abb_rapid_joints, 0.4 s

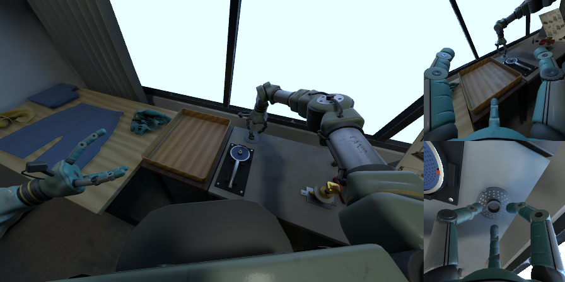R joints 86 26 -111 47 -101 84 -149, 645 -289 55, 0 0 -100, 81 -59 0, 50, tips 0 -33 147, 28 16 146, -29 17 147. L joints -25 51 30 133 -72 53 -141, 360 253 273, 54 -84 -7, -80 -54 28, 142, tips 0 82 147, 71 -41 147, -71 -41 147. Torso joints 363. Base. Camera 103 -6 616, 66 -6 -75, -9 -100 0
T_ROB_R: MoveAbsJ [86.4,25.8,-111.0,46.7,-100.7,84.3,-149.2], vmax, fine, tool0;
T_ROB_R: g_MoveTo 50.3;
T_ROB_R: Set_thumb [0.0,-33.2,146.9];
T_ROB_R: Set_index [28.4,16.4,146.3];
T_ROB_R: Set_middle [-28.9,16.9,146.9];
T_ROB_L: MoveAbsJ [-24.9,50.9,30.0,133.0,-72.0,53.2,-141.1], vmax, fine, tool0;
T_ROB_L: g_MoveTo 142.1;
T_ROB_L: Set_thumb [0.0,82.0,146.6];
T_ROB_L: Set_index [71.1,-41.0,146.5];
T_ROB_L: Set_middle [-71.1,-41.0,146.5];
Set_torso [363.4];
Set_base [0.0,0.0,0.0];

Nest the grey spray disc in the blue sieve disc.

T_ROB_R: MoveAbsJ [84.1,25.2,-110.5,44.8,-100.6,82.4,-149.4], vmax, fine, tool0;
T_ROB_R: g_MoveTo 49.9;
T_ROB_R: Set_thumb [0.0,-32.9,146.4];
T_ROB_R: Set_index [28.5,16.4,146.2];
T_ROB_R: Set_middle [-28.8,16.7,147.0];
Set_base [0.1,0.0,0.0];
